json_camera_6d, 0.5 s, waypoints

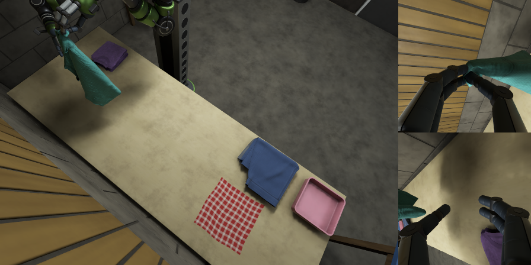R -733 -427 1047, 9 84 53, -62 -37 69, 50, tips 0 -34 145, 12 32 147, -12 33 146. L -453 -345 641, -57 81 -13, -4 14 99, 0, tips 0 10 144, 12 -2 146, -12 -2 147. Base. Camera 1113, 8 -35 -93
{"right": {"position": [-0.733, -0.427, 1.047], "rotation": [-0.780, 0.390, -0.490, -0.620, -0.370, 0.692], "gripper": 0.050, "thumb": [0.000, -0.034, 0.145], "index": [0.012, 0.032, 0.147], "middle": [-0.012, 0.033, 0.146]}, "left": {"position": [-0.453, -0.345, 0.641], "rotation": [-0.823, -0.566, 0.049, -0.037, 0.139, 0.990], "gripper": 0.000, "thumb": [0.000, 0.010, 0.144], "index": [0.012, -0.002, 0.146], "middle": [-0.012, -0.002, 0.147]}, "base": [0.000, 0.000, 0.000]}

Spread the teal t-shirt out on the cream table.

{"right": {"position": [-0.724, -0.422, 1.046], "rotation": [-0.723, 0.400, -0.563, -0.686, -0.322, 0.652], "gripper": 0.060, "thumb": [0.000, -0.039, 0.145], "index": [0.012, 0.038, 0.147], "middle": [-0.012, 0.038, 0.146]}, "left": {"position": [-0.453, -0.346, 0.641], "rotation": [-0.823, -0.566, 0.049, -0.037, 0.139, 0.990], "gripper": 0.000, "thumb": [0.000, -0.013, 0.132], "index": [0.012, 0.016, 0.136], "middle": [-0.012, 0.017, 0.136]}, "base": [0.000, 0.000, 0.000]}
